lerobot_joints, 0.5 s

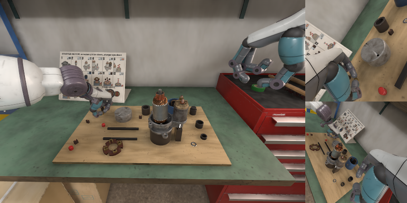R joints 4 110 59 127 106 -65 23, 571 -239 297, 0 0 -100, 84 54 0, 7, tips 24 39 134, 26 78 136, 9 54 93. L joints 144 56 -116 109 64 -51 36, 800 266 33, 9 21 -97, -91 40 0, 0, tips 24 -43 133, 27 -71 135, 9 -54 80. Torso joints 321. Base. Camera 258 2 433, 86 2 -52, 2 -100 0
{"right_j1.pos": 4.4, "right_j2.pos": 110.2, "right_j3.pos": 58.6, "right_j4.pos": 126.6, "right_j5.pos": 106.5, "right_j6.pos": -65.5, "right_j7.pos": 23.4, "right_grip.pos": 6, "right_thumb_x.pos": 24.1, "right_thumb_y.pos": 39.0, "right_thumb_z.pos": 133.5, "right_index_x.pos": 26.2, "right_index_y.pos": 77.6, "right_index_z.pos": 135.7, "right_middle_x.pos": 8.8, "right_middle_y.pos": 54.3, "right_middle_z.pos": 92.5, "left_j1.pos": 143.5, "left_j2.pos": 56.0, "left_j3.pos": -116.3, "left_j4.pos": 108.6, "left_j5.pos": 64.3, "left_j6.pos": -51.3, "left_j7.pos": 36.2, "left_grip.pos": 0, "left_thumb_x.pos": 24.3, "left_thumb_y.pos": -42.8, "left_thumb_z.pos": 133.1, "left_index_x.pos": 27.4, "left_index_y.pos": -70.5, "left_index_z.pos": 135.3, "left_middle_x.pos": 9.0, "left_middle_y.pos": -53.9, "left_middle_z.pos": 80.3, "t1.pos": 320.7, "forward.pos": 0.0, "left.pos": 0.0, "turn_left.pos": 0.0}

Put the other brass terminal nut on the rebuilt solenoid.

{"right_j1.pos": 4.2, "right_j2.pos": 110.1, "right_j3.pos": 58.4, "right_j4.pos": 126.7, "right_j5.pos": 106.2, "right_j6.pos": -65.2, "right_j7.pos": 23.5, "right_grip.pos": 6, "right_thumb_x.pos": 24.2, "right_thumb_y.pos": 39.0, "right_thumb_z.pos": 133.5, "right_index_x.pos": 26.0, "right_index_y.pos": 77.5, "right_index_z.pos": 135.6, "right_middle_x.pos": 8.8, "right_middle_y.pos": 54.4, "right_middle_z.pos": 92.7, "left_j1.pos": 149.1, "left_j2.pos": 52.5, "left_j3.pos": -112.9, "left_j4.pos": 113.0, "left_j5.pos": 71.0, "left_j6.pos": -55.9, "left_j7.pos": 34.6, "left_grip.pos": 0, "left_thumb_x.pos": 24.9, "left_thumb_y.pos": -46.9, "left_thumb_z.pos": 131.2, "left_index_x.pos": 28.1, "left_index_y.pos": -66.7, "left_index_z.pos": 133.2, "left_middle_x.pos": 9.0, "left_middle_y.pos": -54.9, "left_middle_z.pos": 79.4, "t1.pos": 323.2, "forward.pos": -0.1, "left.pos": 0.0, "turn_left.pos": 0.0}
